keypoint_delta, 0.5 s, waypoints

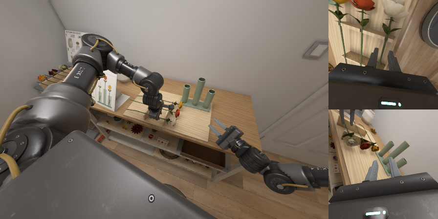R 255 476 319, -43 14 89, 47 -81 35, 31. L -34 547 430, 10 95 28, -33 30 -89, 28. Camera 648, 0 75 66, 100 0 0

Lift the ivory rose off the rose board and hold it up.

R502528502495469505506474499 L498500501501500499501500499
